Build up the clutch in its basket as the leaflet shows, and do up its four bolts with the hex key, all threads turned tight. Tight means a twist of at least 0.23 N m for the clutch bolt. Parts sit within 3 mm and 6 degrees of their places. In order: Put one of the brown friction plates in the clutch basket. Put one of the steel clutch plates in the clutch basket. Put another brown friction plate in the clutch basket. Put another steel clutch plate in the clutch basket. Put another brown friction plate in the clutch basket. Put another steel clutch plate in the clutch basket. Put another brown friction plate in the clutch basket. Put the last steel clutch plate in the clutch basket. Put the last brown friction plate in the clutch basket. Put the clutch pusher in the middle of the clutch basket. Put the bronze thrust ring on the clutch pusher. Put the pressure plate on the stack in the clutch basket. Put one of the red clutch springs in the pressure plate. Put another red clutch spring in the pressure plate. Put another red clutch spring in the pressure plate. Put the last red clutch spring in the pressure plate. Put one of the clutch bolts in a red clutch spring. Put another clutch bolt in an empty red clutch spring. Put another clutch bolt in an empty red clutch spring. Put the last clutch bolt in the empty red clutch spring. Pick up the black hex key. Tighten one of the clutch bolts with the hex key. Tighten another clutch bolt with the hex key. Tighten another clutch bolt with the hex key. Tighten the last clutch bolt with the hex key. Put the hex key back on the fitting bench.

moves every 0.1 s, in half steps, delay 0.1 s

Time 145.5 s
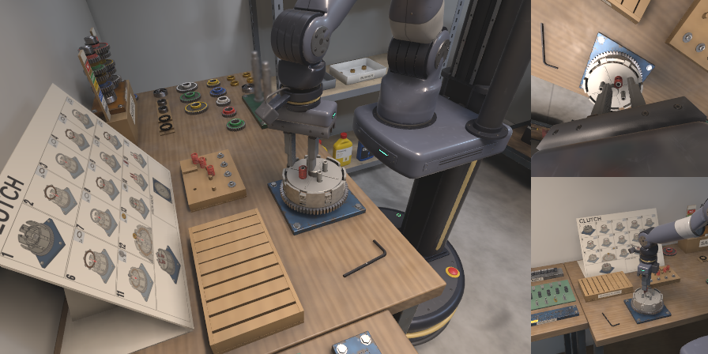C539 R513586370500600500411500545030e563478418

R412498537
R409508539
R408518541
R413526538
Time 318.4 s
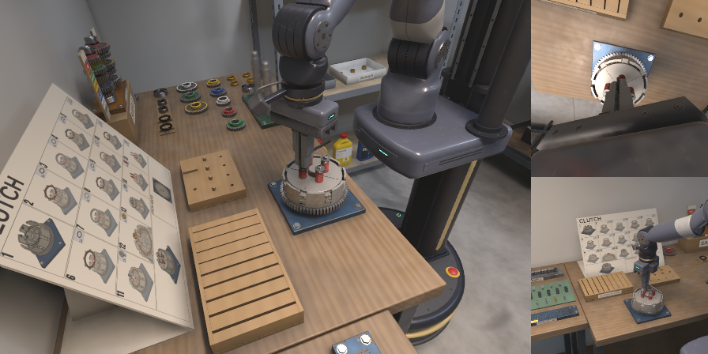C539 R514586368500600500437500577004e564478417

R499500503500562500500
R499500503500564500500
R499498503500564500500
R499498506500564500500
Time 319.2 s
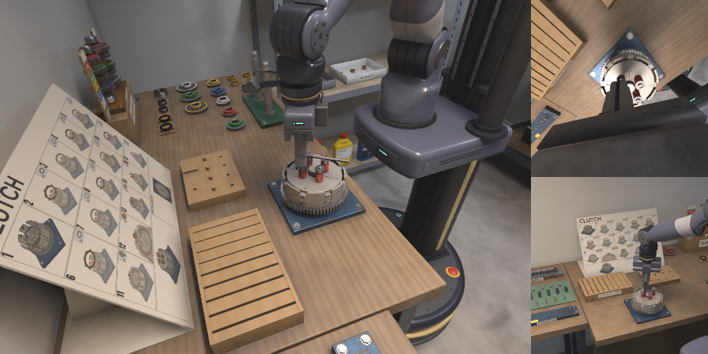C539 R513586369500600500527500596004e564478417

R500498504500564500500
R502498503500564500500
R502498503499564498500
R502500503499564498500
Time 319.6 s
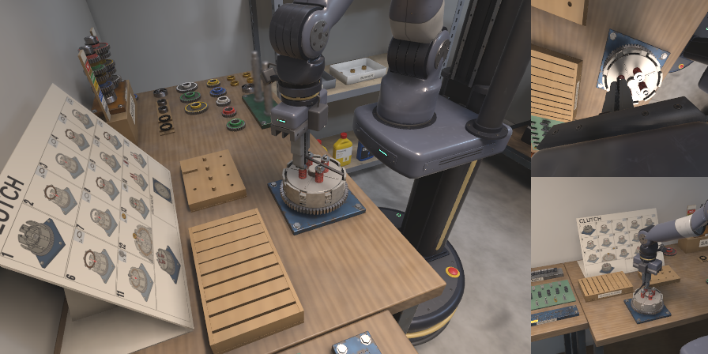C539 R513586369500600500569500573004e564478417

R503500505500564500500
R503500505500564500500
R502498503499564498500
R504498502499564498500
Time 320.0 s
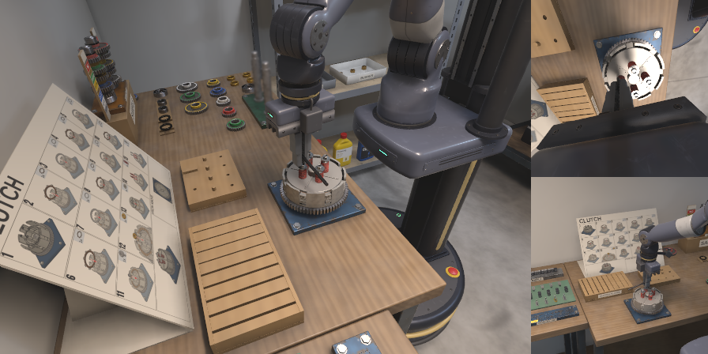C539 R513586370500600500595500533004e564478418

R503498501500564500500
R504498502500564500500
R504500502497564499500
R504500502497564499500
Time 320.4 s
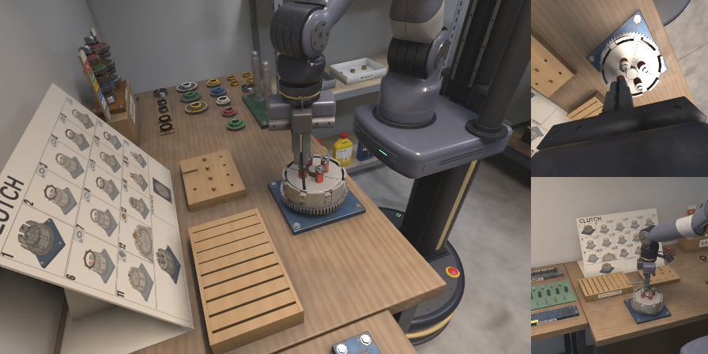C539 R514586370500600500599500485004e564478418

R503498501500564500500
R503498501500560500500
R503500501500538500500
hold
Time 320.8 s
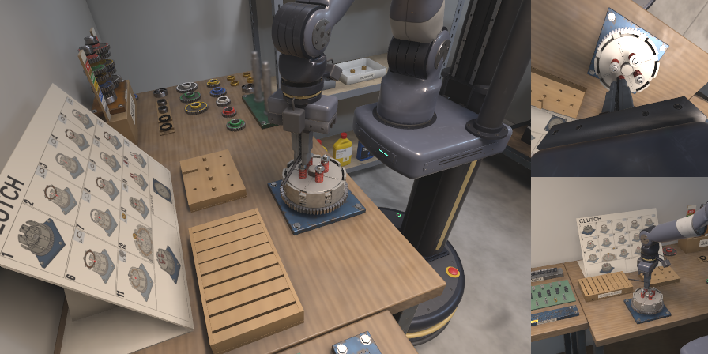C539 R514586370500600500585500448004e564478418

hold
hold
R498482501498460501500
R498466501498418501500
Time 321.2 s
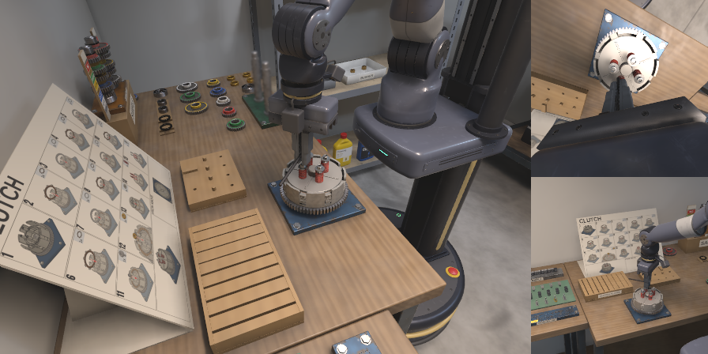C539 R514585370500600500590500457004e565477418

R503474501500396500500
R509492499500386500500
R507500500500380500500
R504500502500382500500
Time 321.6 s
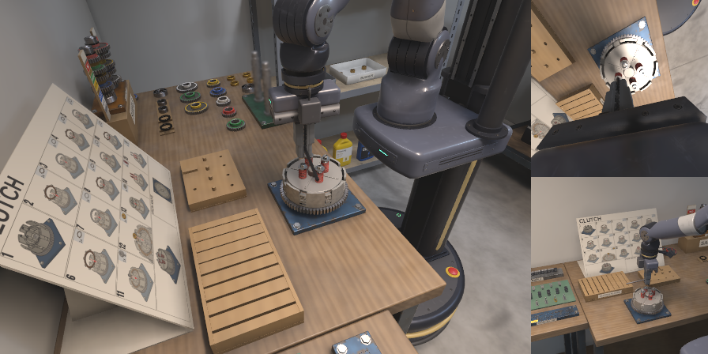C539 R515582370500600500593500537004e567477420

R499502503500380500500
R499502503500380500500
R499500503501378502500
R501500502501380502500
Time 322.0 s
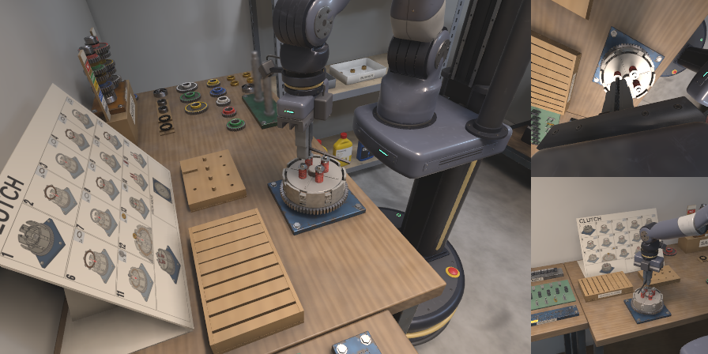C539 R515582370500600500528500596004e566477419

R501502502500380500500
R501502502500382500500
R501500502500380500500
R501500502500380500500
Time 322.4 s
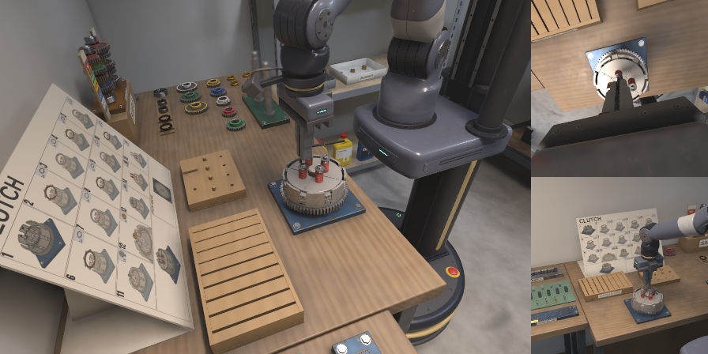C539 R515582370500600500443500582004e566477419

R499500503500378500500
R499502503498380501500
R501502502499380503500
R501500502501380502500
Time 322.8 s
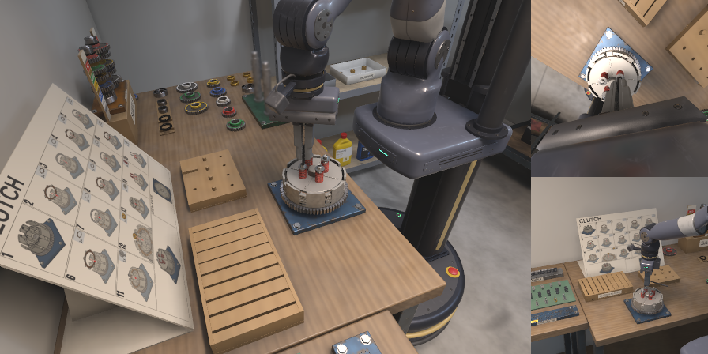C539 R515583370500600499400500507004e566477419

R501500502501378502500
R501502502500380500500
R501500502500380500500
R499500503501380502500
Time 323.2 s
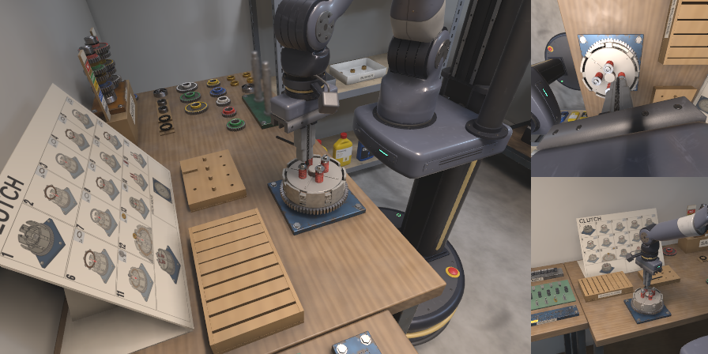C539 R515583370500600500433500426004e566477419

R499504503501380502500
R501506502500388500500
R501510502500428500500
R501512502
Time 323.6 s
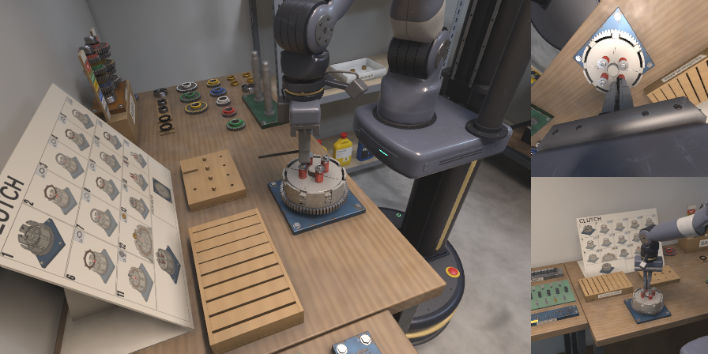C539 R515585370500600500501500400004e565477418

R501508502500496500500
hold
hold
R501500502498526501500
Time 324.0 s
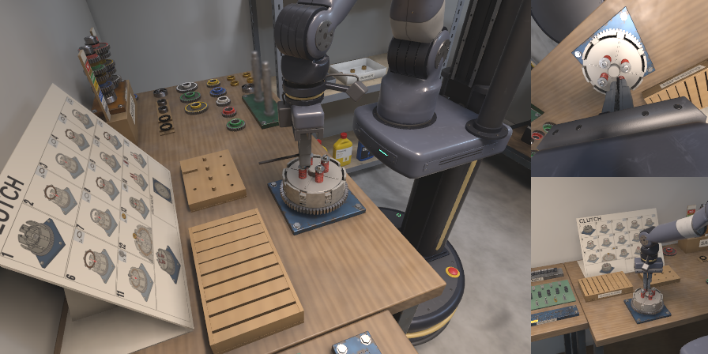C539 R515586370500600500503500400004e565478418

R500500500498554501500
R502500499500564500500
R502500499500564500500
R500500500499562498500
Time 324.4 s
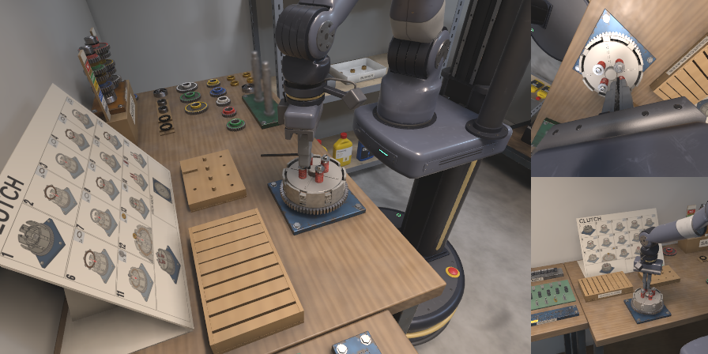C539 R515586369500600500460500408004e565478418

R500498500499562498500
R500498500500564500500
R500500500500564500500
R499500498500564500500
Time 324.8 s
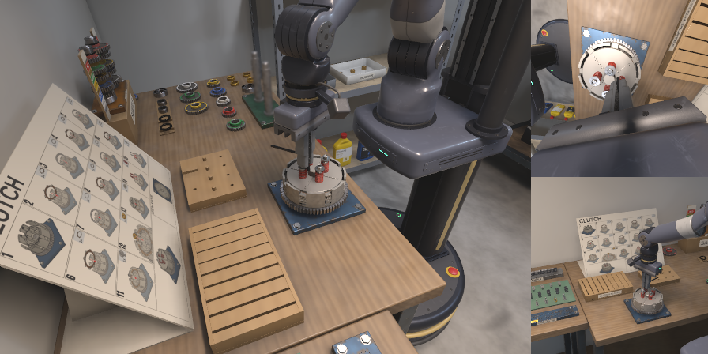C539 R515586369500600500423500436004e565478417

R499498498500564500500
R500498500500564500500
R500500500500564500500
R500500500499564498500
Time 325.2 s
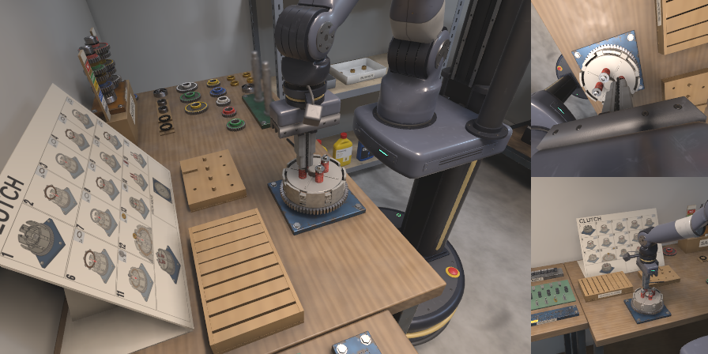C539 R515586368500600500402500479004e564478417

R498498501499564498500
R498498501500564500500
R498500501500564500500
R498500501500564500500
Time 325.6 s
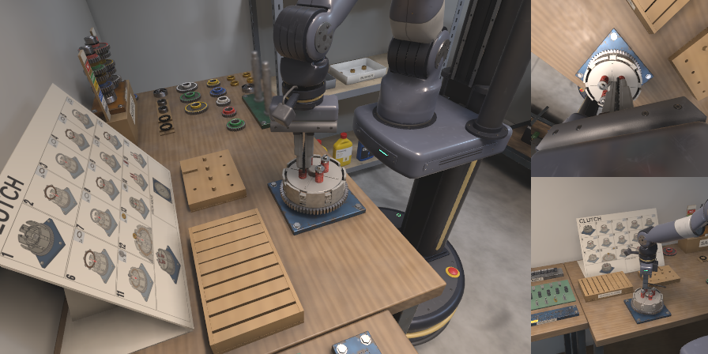C539 R515586368500600500404500527004e564478417

R498500501500564500500
R498500501500564500500
R498500501499566498500
R498500501497564499500
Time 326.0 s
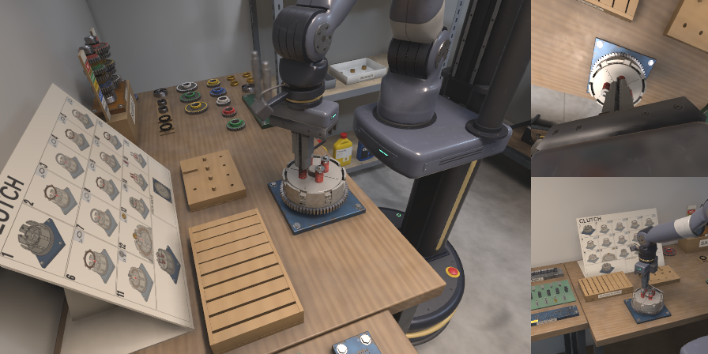C539 R514586368500600500428500569004e564478416

R499500503498564501500
R499500503500564500500
R499500503500564500500
R498500504500564500500
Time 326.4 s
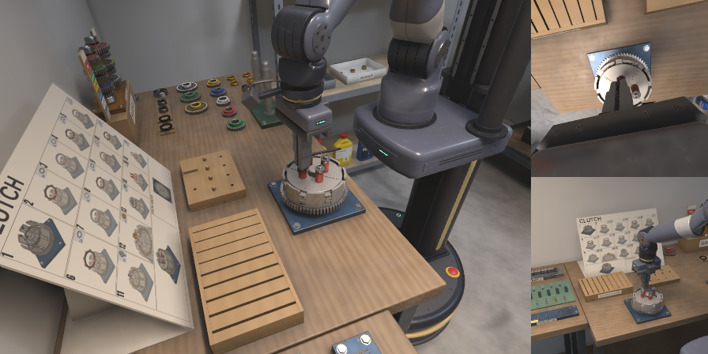C539 R514586368500600500468500595004e564478417

R498500504499564498500
R499500503499564498500
R499500503500564500500
R500500504500564500500
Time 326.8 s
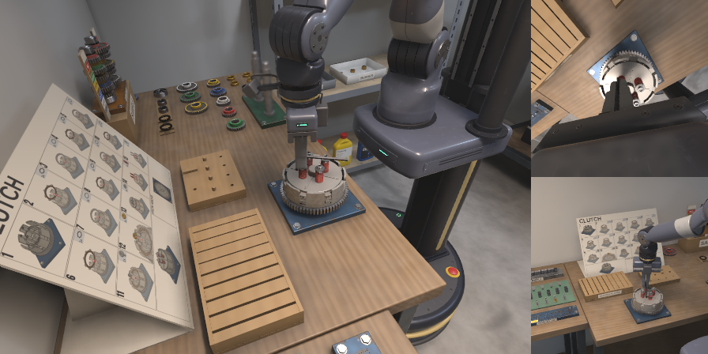C539 R513586369500600500516500599004e563478417

R500500504500564500500
R500500504500564500500
R500500504500562500500
R500500504499564498500
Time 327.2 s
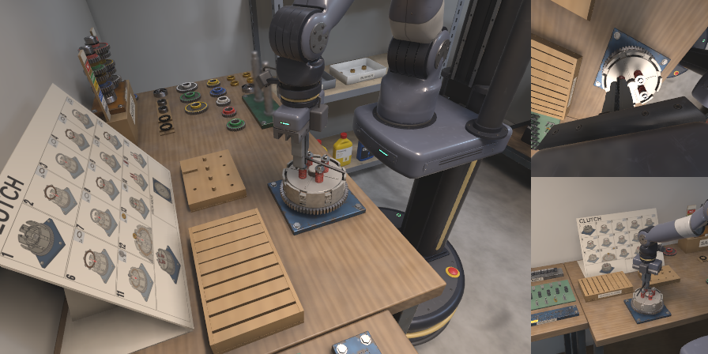C539 R513586369500600500559500581004e563478417

R502500503497564499500
R502500503498564501500
R502500503500564500500
R502500503500564500500
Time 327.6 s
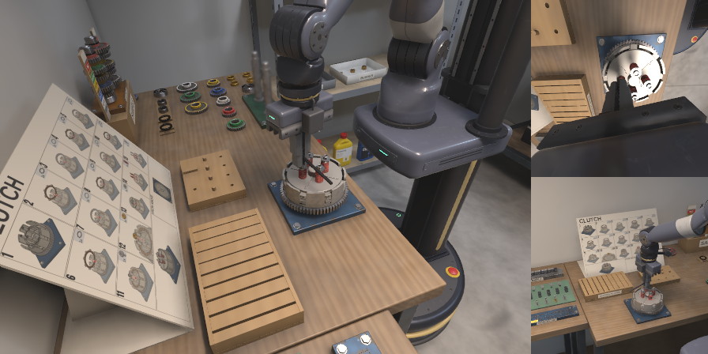C539 R513586370500600500590500544004e564478417

R502500503500564500500
R504500502499564498500
R504500502499564498500
R504500502500564500500
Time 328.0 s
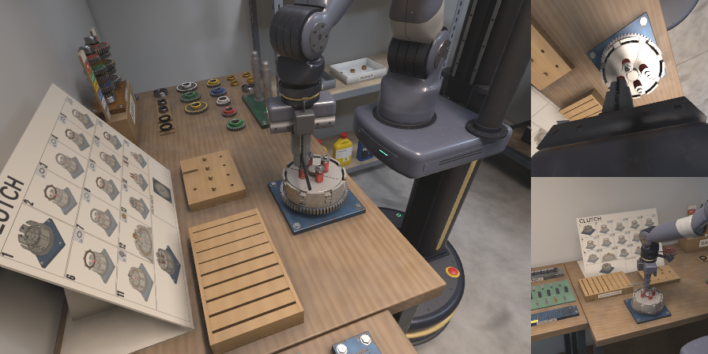C539 R514586370500600500600500497004e564478418

R504500502500564500500
R504500502499564498500
R504500502499558498500
R503500501500538500500
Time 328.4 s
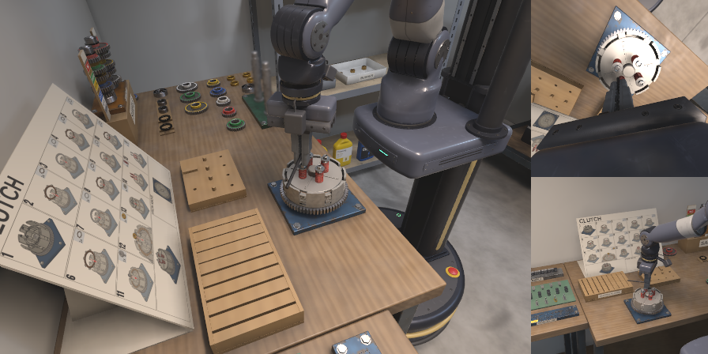C539 R514586370501600500588499452004e564478418

hold
hold
hold
R498482501498460501500
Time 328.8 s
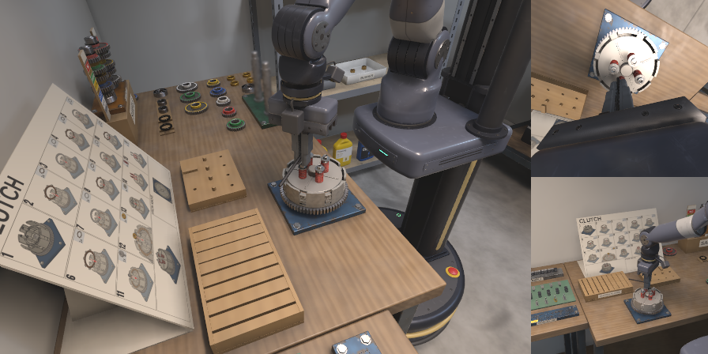C539 R514586370500600500585500447004e564478418

R498466501498418501500
R504474500500396500500
R509492499500386500500
R507500500500380500500
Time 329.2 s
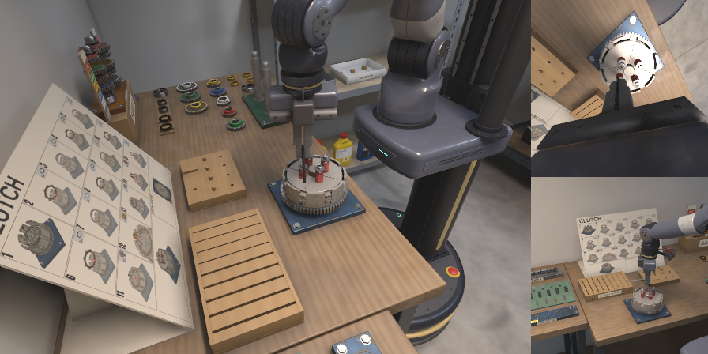C539 R515582370500600500599500516004e566477419

R501500502501380502500
R501500502501380502500
R501502502500380500500
R499502503500380500500
